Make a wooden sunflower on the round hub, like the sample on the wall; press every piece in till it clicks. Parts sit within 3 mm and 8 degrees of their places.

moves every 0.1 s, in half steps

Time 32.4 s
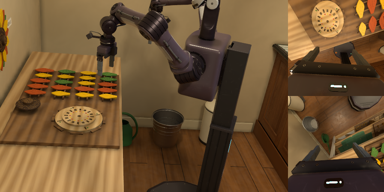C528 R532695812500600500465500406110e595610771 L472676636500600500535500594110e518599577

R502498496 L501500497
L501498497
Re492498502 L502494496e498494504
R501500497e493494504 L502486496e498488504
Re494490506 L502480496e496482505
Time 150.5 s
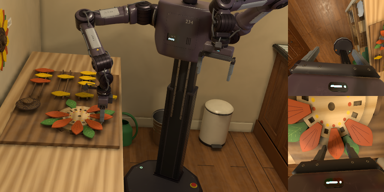C528 R471736631500600500494500600064e439633689 L583644577500600500407500537110e643568623

R489466501500500500460
R478472501500500500460
R469484499500500500460
R465496499500500500465
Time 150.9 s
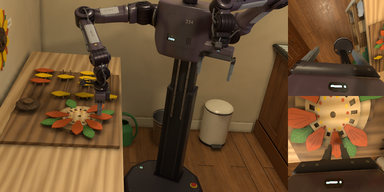C528 R466730631500600500494500600024e438630692 L583644577500600500407500537110e643568623

R466502501
R470506501
R479508500
R488510500
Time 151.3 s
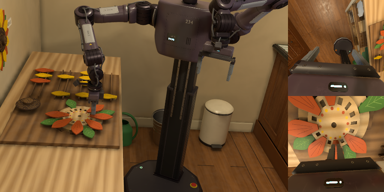C528 R460732630500600500494500600000e438630693 L582644576500600500407500537110e643568623

R496514500
R499520503
R502524503
R501526502e504504486
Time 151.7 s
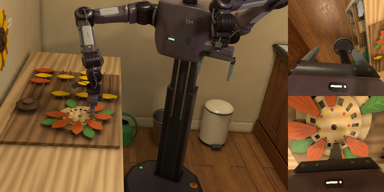C528 R459735630500600500494500600000e438632693 L583644577500600500407500537110e643567623

R501532502
R501532502
hold
hold
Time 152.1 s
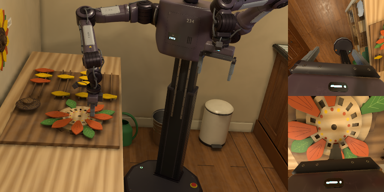C528 R459735630500600500494500600000e438631691 L583644577500600500407500537110e642567622

hold
R499496505500500500540
R493462511500500500540
R467440535498500501540
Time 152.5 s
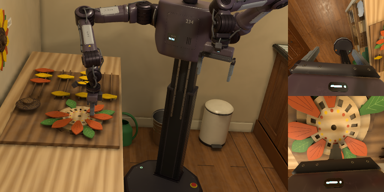C528 R458732630500600501494499600002e438630694 L582645576500600500407500537110e643568622

R443442569498500501540
R427466590500500500540
R417488593499500498531
R414500591
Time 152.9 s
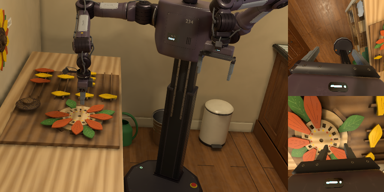C528 R442724648500600500494500600060e436625715 L583644577500600500407500537110e643567623

R413502586
R413500586
R415500590
R417500593
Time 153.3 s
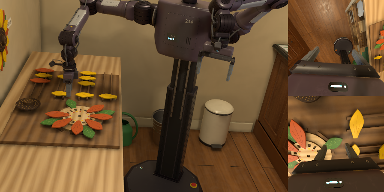C528 R422725666501600500494500600062e440623731 L582644576500600500407500537110e643567622

R417498593
R416498591
R415500590e508500518
R414500588e505504509
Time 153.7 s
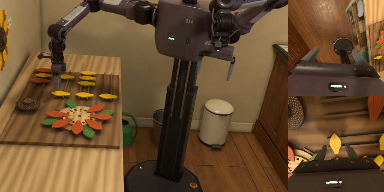C528 R402725687501600500494500600062e443622739 L582644577500600500407500537110e643568622

R417498589e500504500
R420498587501498502500e494502490
R425498579e490502478
R437500571e488506470
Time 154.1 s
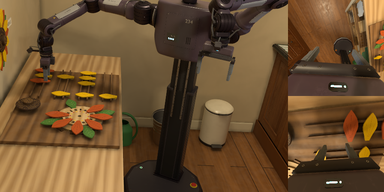C528 R384725705501600500493500600062e442622738 L582644577500600500407500537110e643567622

R444502559
R456506548
R468510537
R482514522
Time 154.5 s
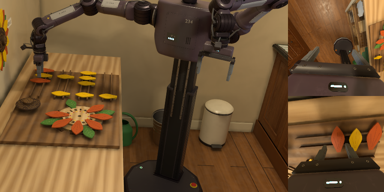C528 R373727716500600500493500600062e439625731 L582644577500600500407500537110e643567622

R494516510
R502510503
R504502502
hold
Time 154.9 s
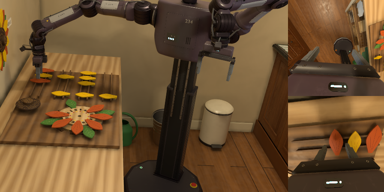C528 R372730717500600500493500600062e439626729 L582644577500600500407500537110e643567622

hold
R503514501
R503532501
R503534501
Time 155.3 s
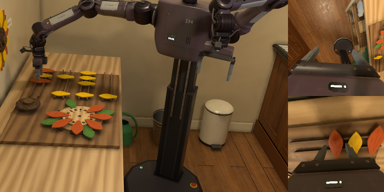C528 R372733717500600500493500600062e438627727 L582644577500600500407500537110e643567622

R503528501
R503516501
R504506502
R504500502
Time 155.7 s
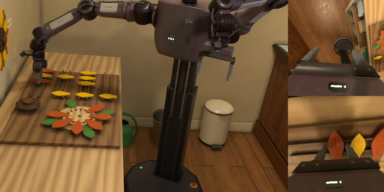C528 R372738717500600500493500600062e438629725 L582644577500600500407500537110e643567622

hold
hold
R503498501500500500482
hold
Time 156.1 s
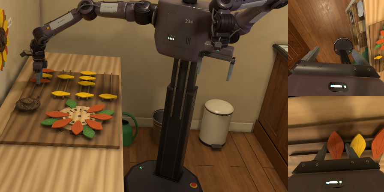C528 R372738717500600500493500600062e438629725 L582644577500600500407500537110e643567622

hold
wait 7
R504498500
hold
R504496500
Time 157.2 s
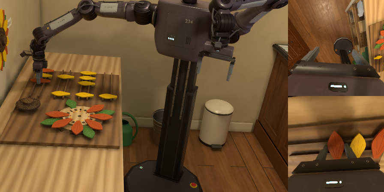C528 R372738717500600500493500600055e438629725 L582644577500600500407500537110e643567622

hold
hold
R504472500
R510446497500504500500
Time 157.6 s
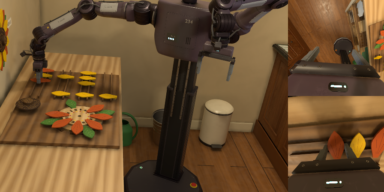C528 R372736717500600500493500600055e438628726 L582644577500600500407500537110e643567622

R535438476500516500500
R562446451500530500500
R580464434500546500500
R592486422499558498500e514496533
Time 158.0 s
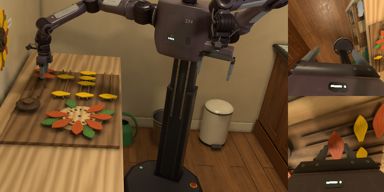C528 R383725708499600500515500599055e443622739 L583644577500600500407500537110e643567622

R595496416499564498500e509504520
R593498417500564500500e504504507
R594498419500566500500e500504496
R596498418499566498500e495504487
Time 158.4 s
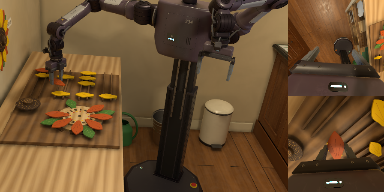C528 R404725689499600501560500580055e444622743 L582644576500600500407500537110e643568622

R597498420499566498500
R595496421500566500500
R592496422500564500500
R588498424499560498500
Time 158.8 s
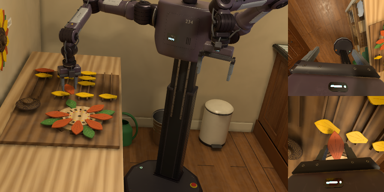C528 R424724672499600501591500542055e441623736 L583644577500600500407500537110e643568622

R579500432499554498500
R568506441500544500500
R553518456498530501500e484504447
R537530472497516499500e489502456
